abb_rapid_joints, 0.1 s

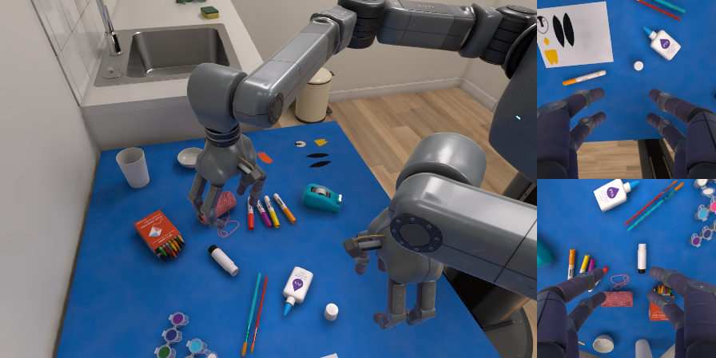R joints 95 21 -96 71 96 -88 19, 759 -75 156, 0 0 -100, 87 50 0, 70, tips 22 -44 176, 22 45 176, -22 45 176, -22 -45 176. L joints 108 57 -108 107 -82 84 -47, 535 175 158, 0 0 -100, -9 -100 0, 70, tips 22 44 176, 22 -44 176, -22 -44 176, -22 44 176. Torso joints 552. Camera 792 390 670, -18 -70 -69, -97 23 1
T_ROB_R: MoveAbsJ [95.5,21.2,-95.8,71.0,96.1,-88.2,19.4], vmax, fine, tool0;
T_ROB_R: g_MoveTo 70.2;
T_ROB_R: Set_thumb [22.2,-44.2,175.7];
T_ROB_R: Set_index [22.1,45.2,175.7];
T_ROB_R: Set_middle [-22.1,44.8,176.2];
T_ROB_R: Set_ring [-22.1,-45.3,175.6];
T_ROB_L: MoveAbsJ [108.1,56.9,-108.3,107.0,-81.6,84.4,-47.2], vmax, fine, tool0;
T_ROB_L: g_MoveTo 69.5;
T_ROB_L: Set_thumb [22.1,44.5,175.9];
T_ROB_L: Set_index [22.1,-44.3,176.0];
T_ROB_L: Set_middle [-22.1,-44.3,175.9];
T_ROB_L: Set_ring [-22.1,44.2,175.9];
Set_torso [552.3];

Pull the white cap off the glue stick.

Stop;
